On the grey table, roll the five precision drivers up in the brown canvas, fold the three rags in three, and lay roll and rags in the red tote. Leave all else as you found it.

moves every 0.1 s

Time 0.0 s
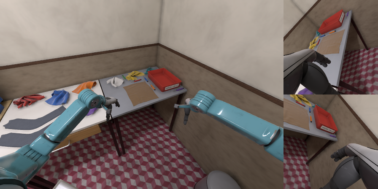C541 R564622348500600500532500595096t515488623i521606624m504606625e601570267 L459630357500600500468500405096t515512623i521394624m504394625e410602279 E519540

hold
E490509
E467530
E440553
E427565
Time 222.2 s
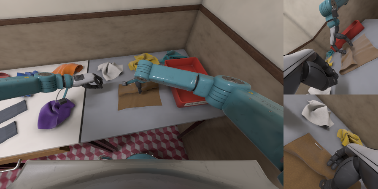C558 R499631342503599485484516597039t515520624i521573625m504573625e569574296 L446621338535590525421543457000t513460624i522452625m504450625e378549267 E500557

R500503499 Lt501497499
R500503499501500501500
R500502499
R500501498501500500500
R500501497i500501500
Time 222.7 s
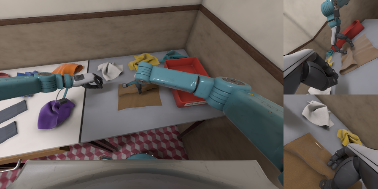C558 R499632341502599487484514598038t515520624i521573625m504573625e570575296 L446621338535590525421543457000t513460624i522452625m504450625e378549267 E500557

R501501496
R501501496
R501501496
R501501495
R501501494
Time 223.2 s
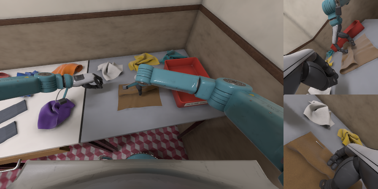C558 R499632339502599487483513598039t515520624i521574625m504574625e571575295 L446621338535590525421543457000t513460624i522452625m504450625e378549267 E500557

R501501493
R501501493500500500500
R502501493 Li501498500
R502501492501500500500i499499500
R501501492
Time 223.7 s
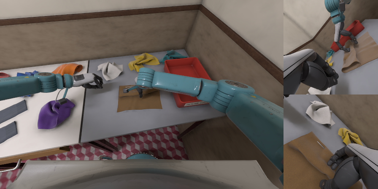C558 R500632335502599488484512598039t515520624i521574625m504574625e573576294 L446621338535590525421543457000t513460624i522452625m504450625e378549267 E500557

Li500497500
Ri500499500
hold
hold
R500498499503501501500t500497500i501502500m500503500
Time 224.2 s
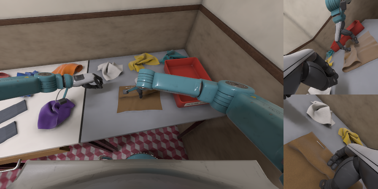C558 R500632334502599489484512598039t515520624i521574625m504574625e573577294 L446621338535590525421543457000t513460624i522452625m504450625e378549267 E500557

R500497498507502501500i501503500
R501496499508503501500t500494500i500506500m500506500
R500496500508503501500t501498500i500502500m500502500
R500497500507502501500t501494500i500506500m500506500
R500498500506502501500t500498500i500502500m500502500
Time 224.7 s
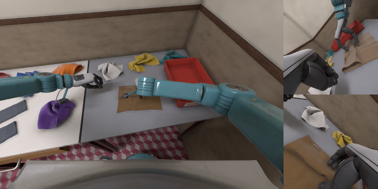C558 R500631334500600501488499599049t515515624i521579625m504579625e575579292 L446621338535590525421543457000t513460624i522452625m504450625e378549267 E500557

R500498500504502500500t500493500i500507500m500507500
R500499501503501500500t500498500i500501500m500502500
R499500501503501500500t500493500i500506500m500506500
R500500502t500498500i500501500m500501500e500498501
R500500502501500500500t500493500i500507500m500507500e500497502
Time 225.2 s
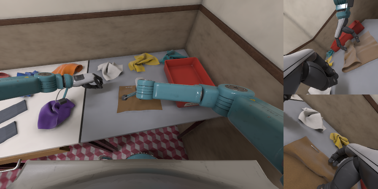C558 R500630335499600507490493599063t515508624i521585625m504586625e575579292 L446621338535590525421543457000t513460624i522452625m504450625e378549267 E500557

R500500504t500498500i500502500m500502500
R499501508t500493500i500507500m500507500
R499501511499500500500t500498500i500502500m500502500
R499503514497501500500t500494500i500506500m500506500
R499504515497500500500i500504500
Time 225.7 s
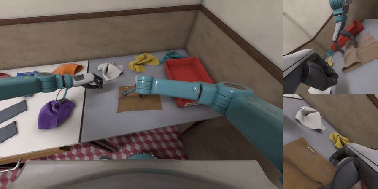C558 R499631341500600505491495599077t515501624i521593626m504593625e573578293 L446621338535590525421543457000t513460624i522452625m504450625e378549267 E500557

R499504511498500500500t500496500
R499503504499500500500
R499504501499500500500
R500507501498500500500 Li501497500
R500508502498500500500 Li501497500
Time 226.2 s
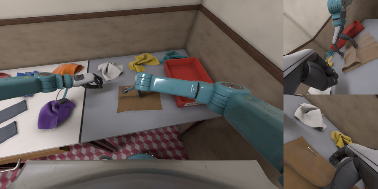C558 R499634343500600502490498600082t515498624i521595626m504595625e571578293 L446621338535590525421543457000t513460624i522452625m504450625e378549267 E500557

R500507502 Li501497500
R500505501499500500500
R500504500
R500502500499500500500
Li500497500
